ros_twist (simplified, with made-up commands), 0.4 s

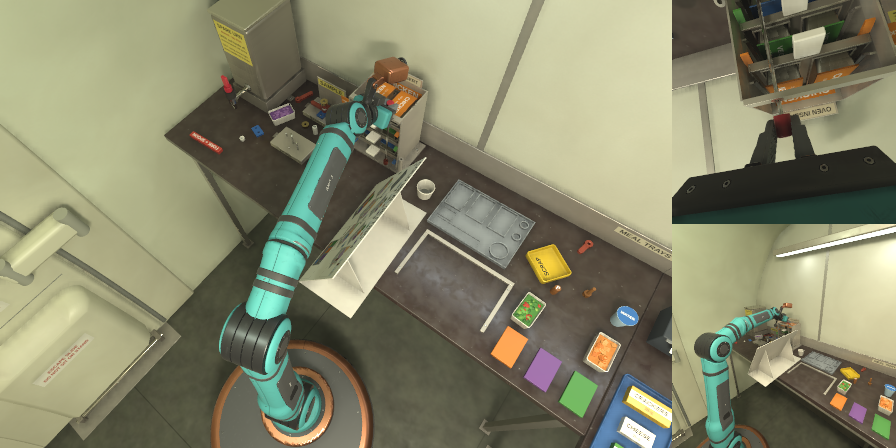R 870 45 1162, 85 -17 -50, 19 98 0, 20. Base. Camera 76 -260 2041, 39 27 -88, 46 -88 -6

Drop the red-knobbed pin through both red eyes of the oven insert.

twist: {linear: {x: 0.000, y: 0.000, z: -0.021}, angular: {x: 0.00, y: 0.00, z: 0.00}}
gripper: {position: 0.000}
cmd_vel: {linear: {x: 0.000, y: 0.000}, angular: {z: 0.000}}
